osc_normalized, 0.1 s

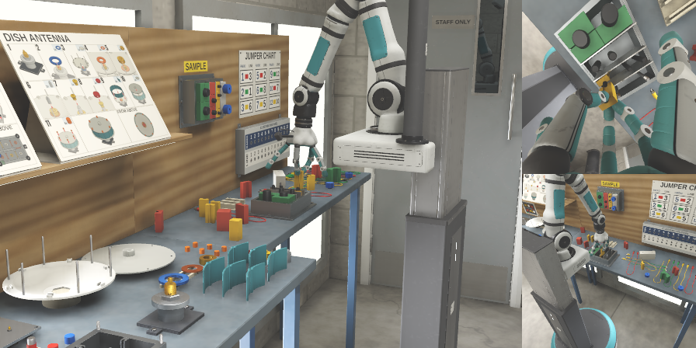R 379 -29 134, 6 3 -100, 10 -99 -3, 10, tips 0 -13 147, 101 -33 139, 7 10 147, -7 10 147, -101 -33 138. Base. Camera -515 1938 540, 46 -87 -19, -88 -47 0

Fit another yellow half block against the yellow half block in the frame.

[-0.001, 0.001, -0.033, 0.000, 0.000, 0.000, 1.00, 0.000, 0.000, 0.000, 0.000, 0.000, 0.000, 0.000, 0.000, 0.000, 0.000, 0.000, 0.000, 0.000, 0.000, 0.000, 0.000, 0.000, 0.000]
